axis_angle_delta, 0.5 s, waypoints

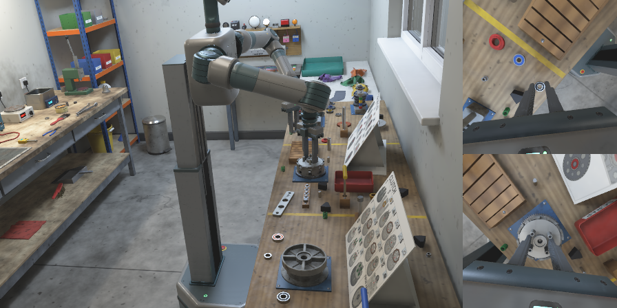R 448 1 82, -1 0 -100, 71 -70 0, 46. L 342 422 65, 0 0 -100, -70 -71 1, 26. Base. Camera 543 -1889 953, -22 89 -40, 98 20 -10

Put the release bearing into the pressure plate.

right position: 0.0 -0.5 3.3; rotation: 0.13 -0.98 -0.15 0.1
left position: 2.1 -8.5 6.7; rotation: 0.99 -0.13 0.04 0.4; gripper: 1.6
base: 0.0 0.0 0.0
